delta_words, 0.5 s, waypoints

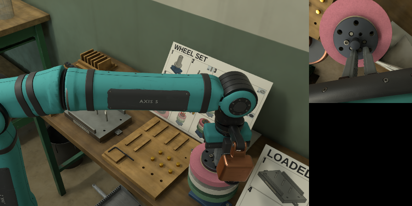R 181 635 545, 0 100 0, 100 0 6, 13. Base. Camera 1644, 0 62 78, 100 0 0

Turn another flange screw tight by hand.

R right 4 away 2 ccw 46 close 13 B500500500
